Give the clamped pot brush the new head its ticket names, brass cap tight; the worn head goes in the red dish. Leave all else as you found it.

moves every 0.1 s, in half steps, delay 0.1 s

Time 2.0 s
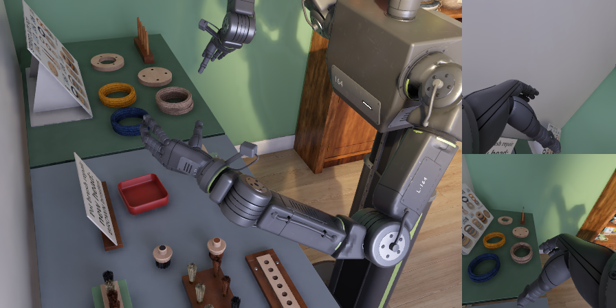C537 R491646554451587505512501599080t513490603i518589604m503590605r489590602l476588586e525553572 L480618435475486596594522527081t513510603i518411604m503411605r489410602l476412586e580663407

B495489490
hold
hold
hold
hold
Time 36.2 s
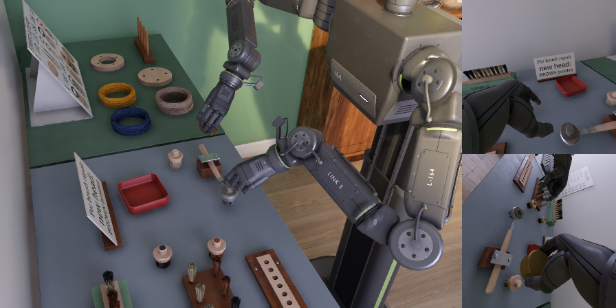C537 R497673515453587511484504401044t513513604i517569605m503569606r490561602l477564592e523605603 L516679463472584547586500552026t513487605i513434605m505463562r492466556l482467550e597661399

L494534522
Rt502544481r501494499
hold
hold
Rr500497499
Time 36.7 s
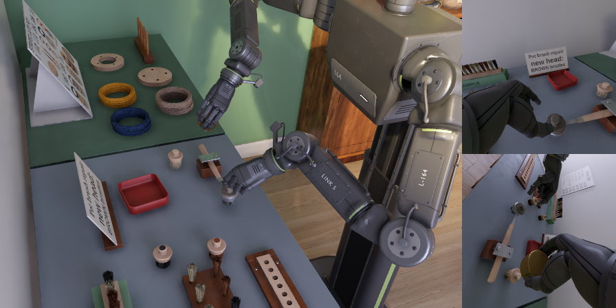C537 R496673516451587512484505401044t513513604i517569605m503569606r489561602l477564592e523605603 L515685467472584547586500551026t513487605i513434605m505463562r492466556l482467550e597664402

hold
hold
R502498498r501495499
hold
L504498498
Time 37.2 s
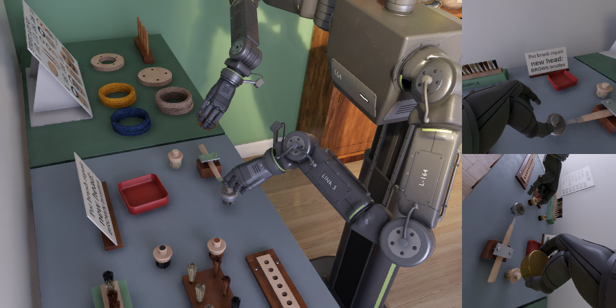C537 R496673516452587512484505401044t512513604i517569605m503569606r489561602l477564592e523605603 L515685467472584547586500551026t513487605i513434605m505463562r492466556l482467550e597664402

R502496496
L504498498
hold
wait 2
L495524514t500494500i500505500
L487548527
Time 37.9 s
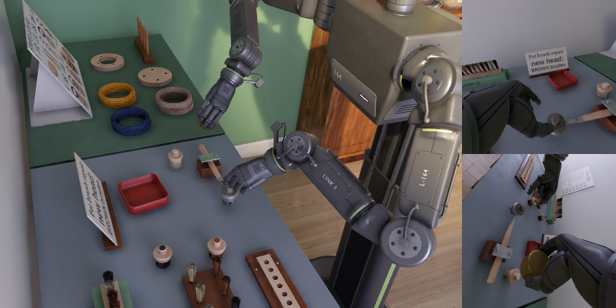C537 R496673516451587512484505401044t512513604i517569605m503569606r489561602l477564592e523605603 L515685467472584547586500551026t513487605i513434605m505463562r492466556l482467550e597664403

L485560535
L485552531t500493499i500505500r500500499
L492534521t501485496i502514497m500500498r500500498l500500498
L497516510t500501500i500501500m500500501r500499500l501500500
Lm500500501r500500501
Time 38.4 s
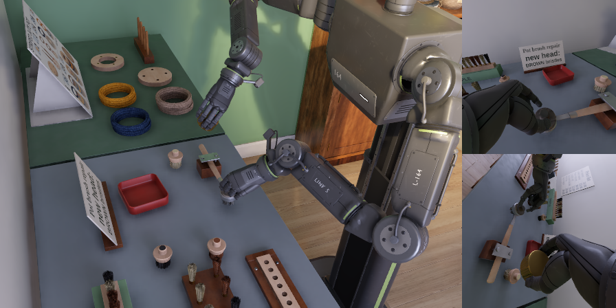C537 R496673516452587512484505401044t512513604i517569605m503569606r489561602l477564592e523605603 L512695473472584547586500551007t513474603i514446604m505463561r492466555l482467549e596668409

Lt499508501i499493501m500500501r500500501l500500501
Li499497500
Lt500501500
Lt500494500i500504500
Lt500494500
